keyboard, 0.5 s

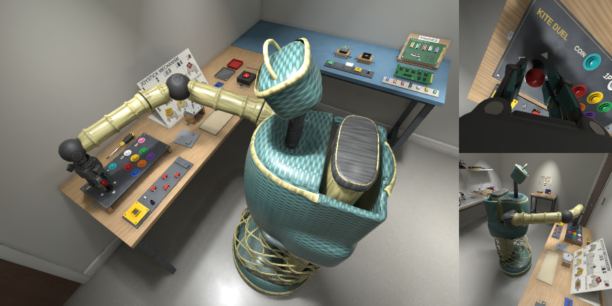R -615 874 536, 0 100 0, 24 0 97, 41. Base. Camera 980, -4 79 61, 100 5 0

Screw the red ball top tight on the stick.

> q5 x40
